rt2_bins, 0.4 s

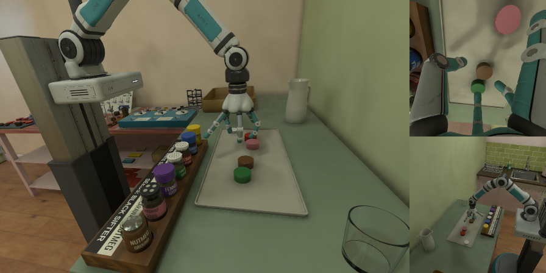R 636 -60 118, 0 -1 -100, 67 -74 0, 75, tips 0 -46 146, 113 -37 129, 27 37 146, -27 37 146, -113 -37 129. Base. Camera 646 -690 390, -19 90 -40, 98 17 -9

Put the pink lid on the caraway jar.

0 161 191 110 128 128 128 132 128 128 128 128 128 128 128 128 128 128 128 128 128 128 128 128 128 128
